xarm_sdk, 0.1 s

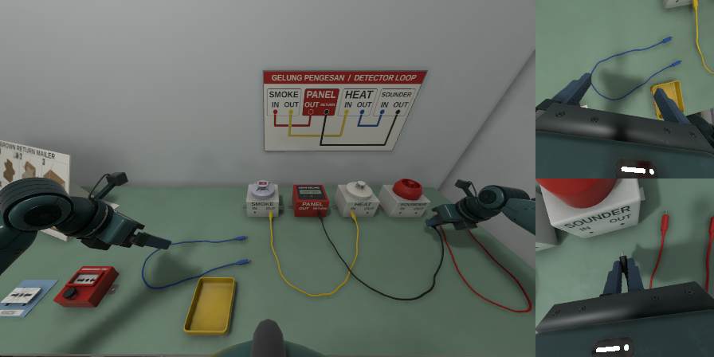R 537 -571 59, 43 1 -90, -1 -100 -1, 12. L 397 294 176, 42 -19 -89, -43 -90 0, 110. Base. Head 0 35. Camera 118 0 539, 82 0 -57, 0 -100 0
right.set_servo_cartesian([537.2, -571.4, 59.4, -179.2, -25.3, -0.9])
right.set_gripper_position(91)
left.set_servo_cartesian([396.7, 294.3, 176.2, -179.8, -27.4, -25.5])
left.set_gripper_position(850)
base.move(0.0, 0.0, 0.0)
head.move(0.1, 34.9)

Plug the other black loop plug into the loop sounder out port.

right.set_servo_cartesian([558.2, -571.3, 40.4, -180.1, -25.2, -0.1])
right.set_gripper_position(0)
left.set_servo_cartesian([396.3, 294.3, 176.2, -179.8, -27.4, -25.5])
base.move(-0.1, 0.0, 0.0)
